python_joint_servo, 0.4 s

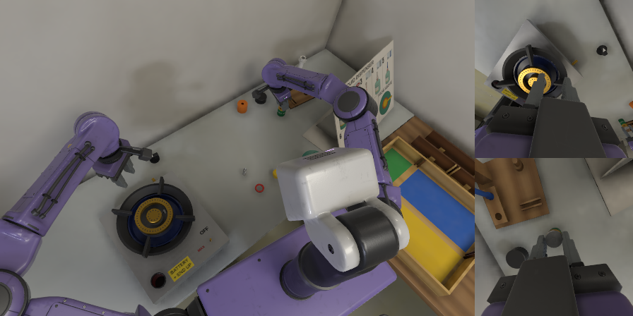R joints 109 32 36 57 -46 -84 134, 626 -430 65, -2 -34 -94, -100 6 0, 32. L joints 131 46 58 101 -31 -102 123, 498 217 232, 0 -1 -100, 71 -70 0, 35. Torso joints 729. Base. Camera 48 157 950, 43 -29 -86, -49 -87 5
right.servo_j([1.894, 0.552, 0.627, 1.002, -0.803, -1.470, 2.344])
right.gripper.move(0.032)
left.servo_j([2.287, 0.807, 1.008, 1.760, -0.548, -1.785, 2.140])
left.gripper.move(0.035)
torso.move(0.729)
base.move(0.000, 0.000, 0.000)

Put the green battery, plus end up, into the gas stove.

right.servo_j([2.069, 0.614, 0.626, 1.228, -0.842, -1.514, 2.349])
right.gripper.move(0.000)
left.servo_j([2.291, 0.813, 1.007, 1.768, -0.551, -1.784, 2.142])
